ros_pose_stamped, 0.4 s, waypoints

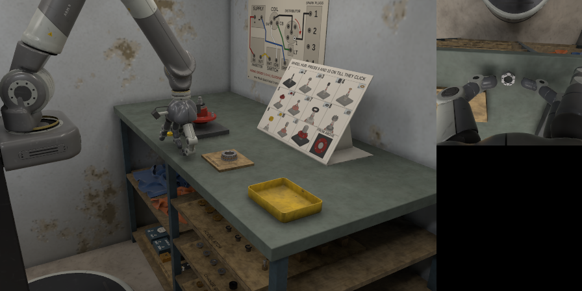R 490 -48 14, 0 0 -100, 6 100 0, 45, tips 0 -35 158, 30 125 157, 0 33 160, -30 125 156. Base. Camera -48 -1168 484, 48 80 -35, 85 -52 -1
pose: {position: {x: 0.4903, y: -0.0478, z: 0.0143}, orientation: {x: 0.032, y: 0.999, z: -0.001, w: 0.000}}
gripper: {position: 0.0451}
thumb: {thumb_x: 0.0000, thumb_y: -0.0352, thumb_z: 0.1584}
index: {index_x: 0.0303, index_y: 0.1251, index_z: 0.1566}
middle: {middle_x: 0.0000, middle_y: 0.0332, middle_z: 0.1603}
ring: {ring_x: -0.0303, ring_y: 0.1254, ring_z: 0.1563}
base: {forward: 0.0000, left: 0.0000, turn_left: 0.000}

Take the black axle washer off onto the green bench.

pose: {position: {x: 0.5122, y: -0.0238, z: 0.1081}, orientation: {x: 0.033, y: 0.999, z: -0.001, w: 0.000}}
gripper: {position: 0.0432}
thumb: {thumb_x: 0.0000, thumb_y: -0.0342, thumb_z: 0.1584}
index: {index_x: 0.0303, index_y: 0.1250, index_z: 0.1571}
middle: {middle_x: 0.0000, middle_y: 0.0321, middle_z: 0.1603}
ring: {ring_x: -0.0303, ring_y: 0.1243, ring_z: 0.1564}
